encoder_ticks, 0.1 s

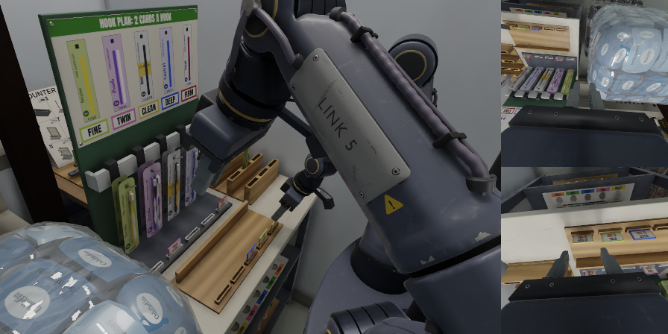R joints -50 27 -50 140 30 -1 -27, 373 -187 101, 40 0 -91, -1 100 0, 61. L joints -50 -17 -13 90 -34 97 26, 326 250 485, 40 0 -92, 0 100 0, 17. Torso joints 457. Base. Camera 124 518 721, 39 -75 -54, -86 -50 8
1473,2359,1474,3637,2393,2041,1736,61,1477,1851,1897,3073,1664,3147,2342,17,457,0,0,2048

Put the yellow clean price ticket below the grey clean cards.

1585,2367,1586,3652,2380,1975,1742,61,1477,1851,1897,3074,1664,3147,2342,17,457,0,0,2048
